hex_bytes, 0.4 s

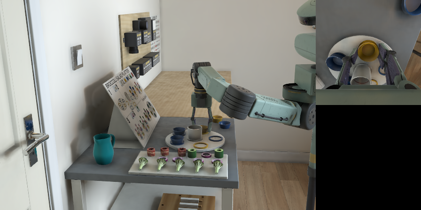R 173 507 1483, 0 100 0, 98 0 -22, 53. Base. Camera 545, -1 26 96, 100 3 0

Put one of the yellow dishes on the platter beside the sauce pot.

800800800800800800768800800800
